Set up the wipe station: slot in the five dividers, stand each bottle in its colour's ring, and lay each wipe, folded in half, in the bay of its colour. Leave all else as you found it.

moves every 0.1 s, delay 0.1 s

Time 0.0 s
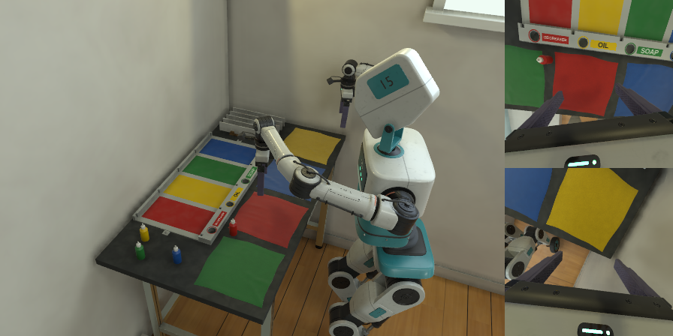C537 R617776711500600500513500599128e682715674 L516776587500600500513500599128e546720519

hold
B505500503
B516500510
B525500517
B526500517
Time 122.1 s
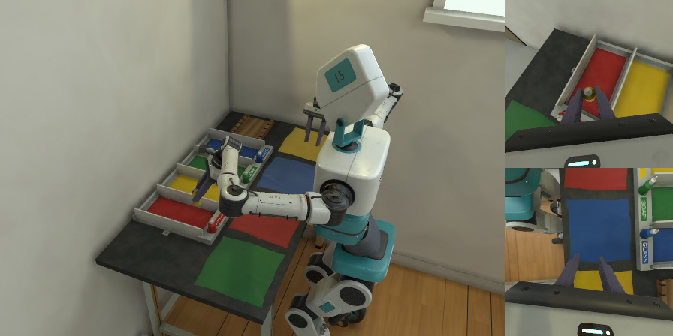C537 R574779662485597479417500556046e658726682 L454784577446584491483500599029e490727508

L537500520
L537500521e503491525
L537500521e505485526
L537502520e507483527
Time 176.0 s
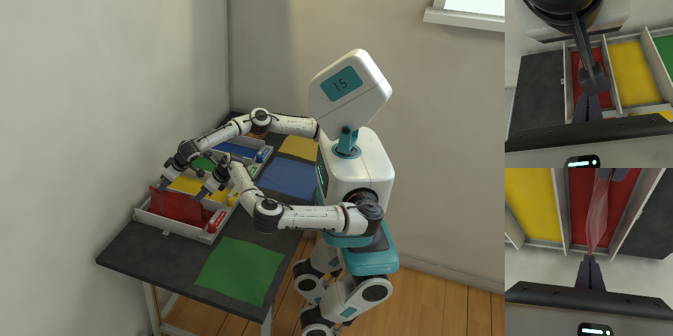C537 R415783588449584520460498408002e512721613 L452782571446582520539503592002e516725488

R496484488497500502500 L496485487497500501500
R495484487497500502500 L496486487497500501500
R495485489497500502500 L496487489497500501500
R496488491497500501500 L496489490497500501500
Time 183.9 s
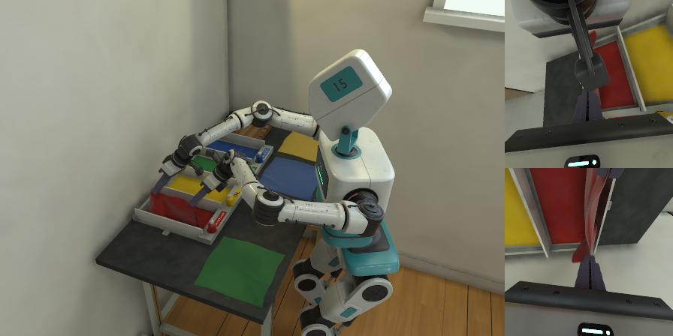C537 R411781580441581500462472412002e514716620 L449782564438578502538528588002e516723492

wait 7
R500498500500499500500 L500498499
R500496499501497500500 L500496499501500499500
R499493498501495500500 L499492499
R498490497501494500500 L499488498501500499500
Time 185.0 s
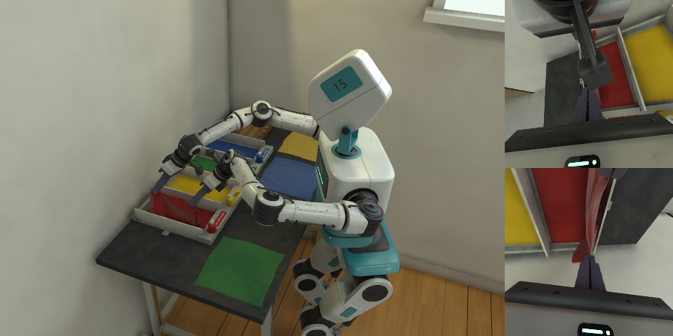C537 R411779579441581498466473410002e514716621 L448780563439579503538526589002e516722491

R498490496501493500500 L499487497501500500500
R497490495502493500500 L498487496502500500500
R496492493502493499500 L497488495502500499500
R496493491502492499500 L497488494503500499500
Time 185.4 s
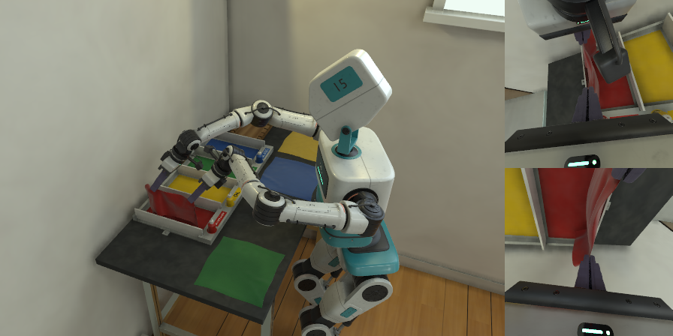C537 R410775577443582494476476406002e513717619 L448774562439579505538524589002e517720489

R496495490501492500500 L496489494503500499500
R495496489501492501500 L496490493503500499500
R495496489501493500500 L497491494502500499500e503493493
R496497491501494500500 L497492495502500499500e502494496
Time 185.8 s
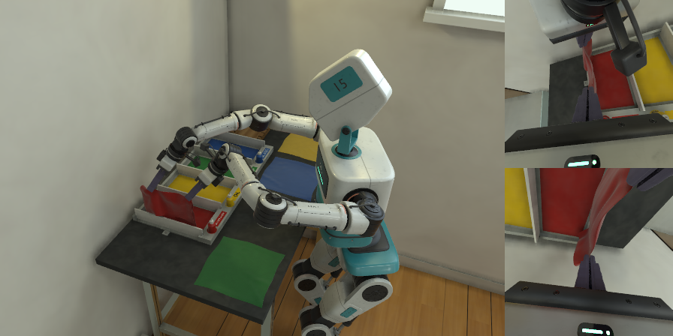C537 R408773573444582489486478404002e513720614 L446770559441580508539519590002e518718485

R497498494501496500500 L498494496
R498499496501497501500 L499497498
R499500498
R499499501500500500500
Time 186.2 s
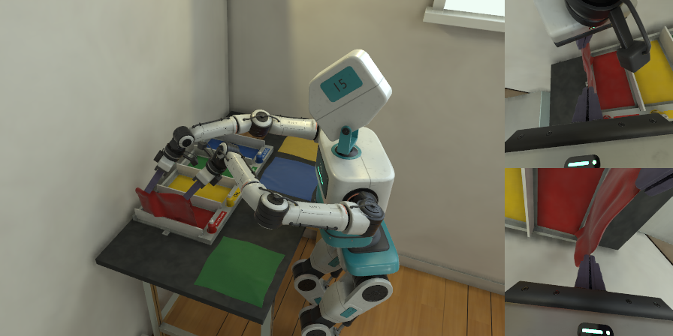C537 R407772571444582488492479402002e513721611 L445768558441580509539518590002e518718484

L500500500
hold
hold
hold
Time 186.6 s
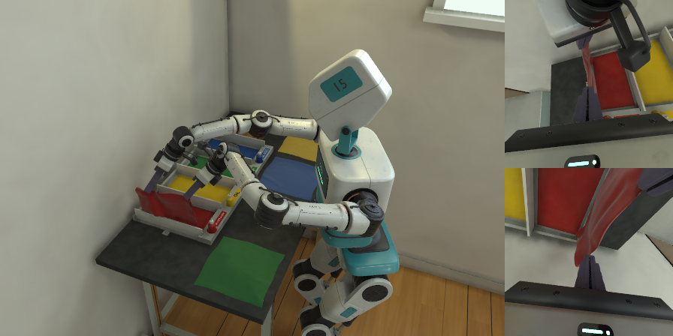C537 R407772571444582487491479403002e513721610 L445768558441580509539518590002e518718484

hold
hold
hold
hold
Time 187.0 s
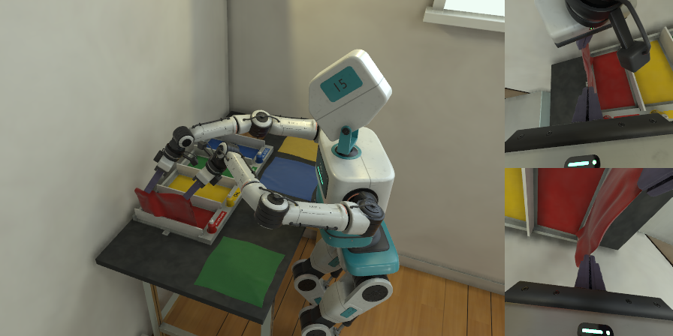C537 R407772571444582487491479403002e513721610 L445768558441580509539518590002e518718484

R500502500 L500502500
R500503500 L500504500
R501506502 L499507500
R501508504 L500509501
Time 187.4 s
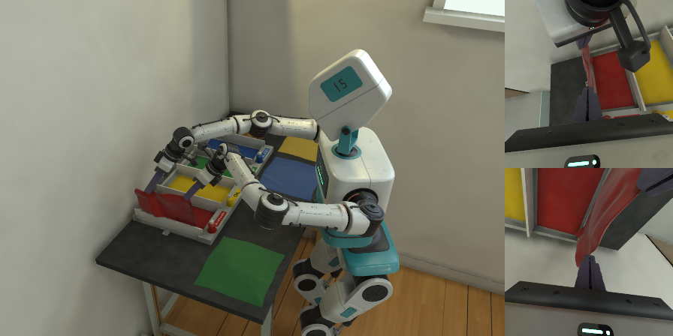C537 R407773571444582488491479403002e512721611 L445769558441580509539518590002e518719484

R501507506 L500510501
R503505508 L501509501499500500500
R504502510 L501508502
R504501510 L501508503498500501500
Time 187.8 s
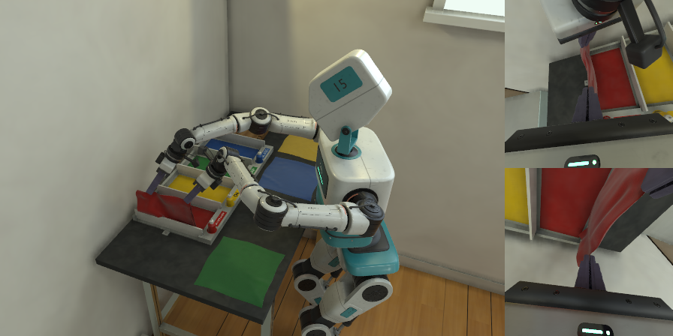C537 R408776575444582488491479403002e512721617 L446773558441580509539518590002e518720485

R504502509e502493513 L501508503
R504503509 L502507504498500501500
R504503509 L503507505498500501500
R504503509 L503508506498500501500
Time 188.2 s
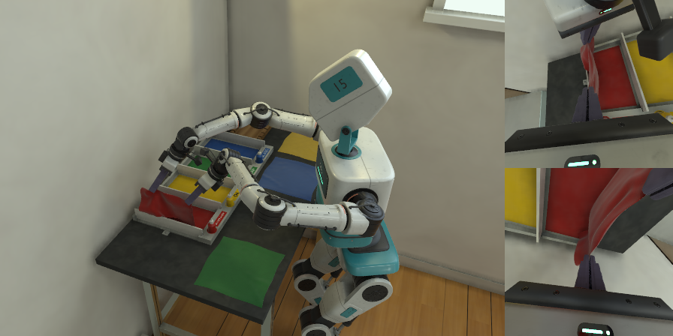C537 R410777579444582487491479403002e513718623 L447777561440580506538522590002e517722487

R503504507 L502508506498500501500
R502505506 L502508505
R502506504 L502507505499500500500
R501506502 L502506505
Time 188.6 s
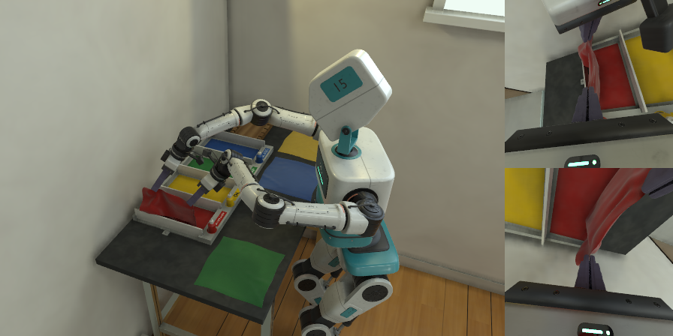C537 R411779581444582487491479403002e514718627 L447780563439579505538524589002e516723490

R500505501 L502505503
R500503500 L501503501
L500501501
hold
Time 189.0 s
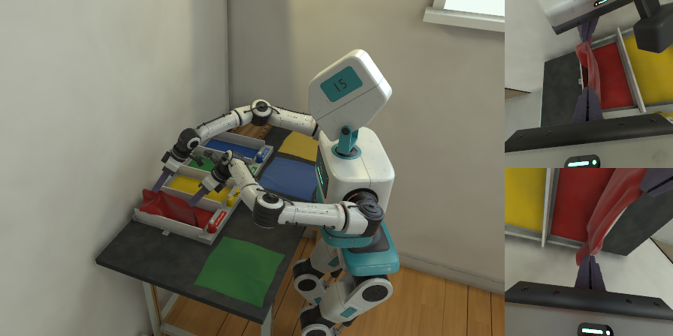C537 R411780582444582488491479403002e514719627 L448782564439579504538524589002e516724491

hold
hold
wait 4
R501501500 L500502498
R501503500500501500500 L499504497
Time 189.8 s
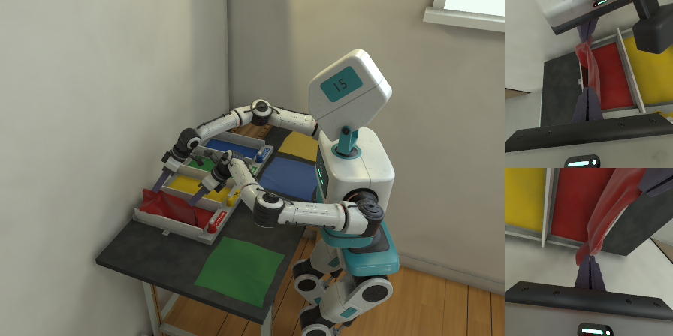C537 R411781581444582487491479403002e514719627 L448782563439579504538524589002e516724490

R502505502500504500500 L499508495
R504508503500505500500 L499510494
R504510506500505500500 L501510499
R504511509500505500500 L503509505
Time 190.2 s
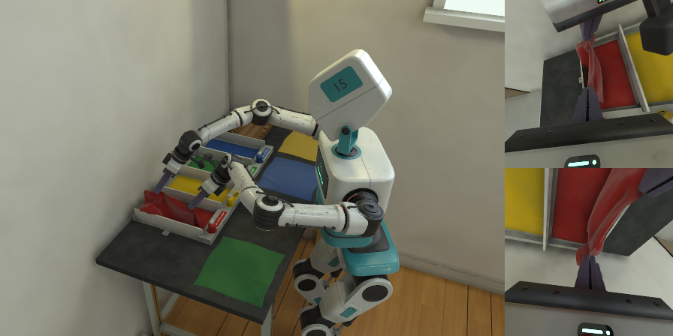C537 R412783582444582491486479403002e514718628 L447785561439579504538524589002e516726489

R505511510501505499500 L505509510501500500500e499501507
R505510510502504499500 L506507512
R505510509502504500500 L506506512502500499500
R505510510502504500500 L506507512
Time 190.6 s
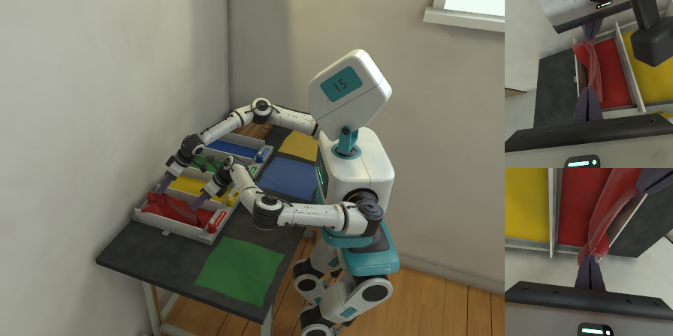C537 R414788587444583496479481404002e514718630 L450789566439579505538523590002e516727492

R504510509502503499500 L506508512503500499500
R503511508502503499500 L505509511503500499500
R503512508503504499500 L505510511503501499500
R503511508503503499500 L505510511503501499500
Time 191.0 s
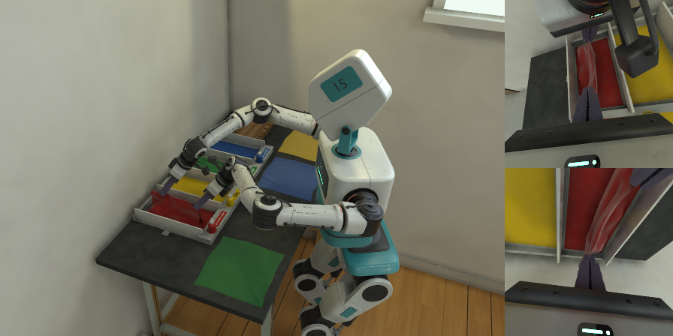C537 R416793591444583503473485405002e514719630 L453793572441580509539518590002e515730494

R503511507503503499500 L505510511503500498500
R503512506503503499500 L504511510503500498500
R503511505503502499500e499507500 L503511508503500499500
R502509505502502499500e498509501 L503510506503500499500
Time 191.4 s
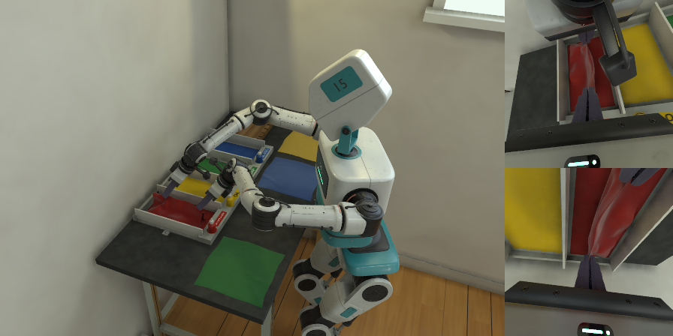C537 R417798594446584508469489406002e513721629 L454797576443581513539513591002e515733496

R501507504502502500500e499508501 L503506505
R501503502e499505501 L501503503501500500500
L501502501
R500500500
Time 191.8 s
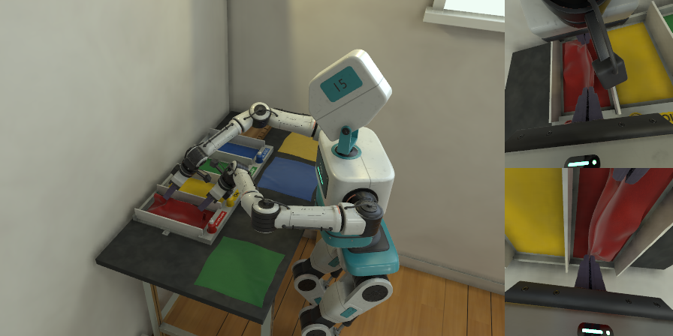C537 R418800595446584511467491406002e513723630 L455800577443581515539511591002e515735496

hold
hold
R501502500 L500501501
R501503502500501500500 L501503502
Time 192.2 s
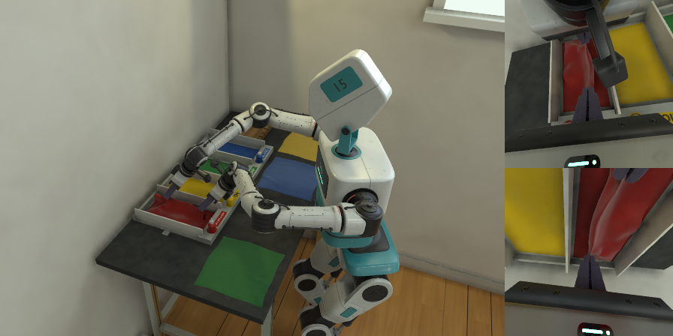C537 R418800595446584511467491406002e513723630 L455800577443581515539511591002e515735496

R501505504 L502505504501500499500
R502507506500502500500 L502507506
R503509507500502500500 L502508507502500500500
R502509506500502500500 L502508506
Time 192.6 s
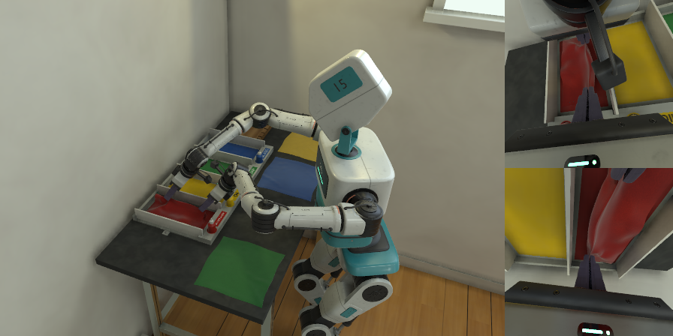C537 R419803597446584512465491407002e513724631 L456803579444582516539509592002e515737498

R502508505 L502508504501500500500
R502507504 L501507503501500499500e500501502
R501505502 L501505502
R500503501 L501502502
